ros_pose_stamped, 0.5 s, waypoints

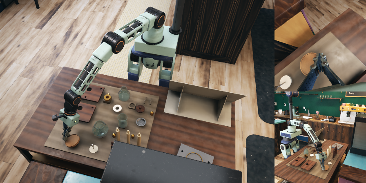R 739 -342 841, 37 -18 -91, -43 -90 0, 0. Base. Camera 1266 191 2060, -61 -14 -78, -24 97 1
pose: {position: {x: 0.7394, y: -0.3425, z: 0.8415}, orientation: {x: 0.953, y: -0.215, z: 0.207, w: 0.049}}
gripper: {position: 0.0000}
base: {forward: 0.0000, left: 0.0000, turn_left: 0.000}

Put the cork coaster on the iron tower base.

pose: {position: {x: 0.7423, y: -0.3227, z: 0.8615}, orientation: {x: 0.960, y: -0.204, z: 0.190, w: 0.044}}
gripper: {position: 0.0380}
base: {forward: 0.0000, left: 0.0001, turn_left: 0.000}
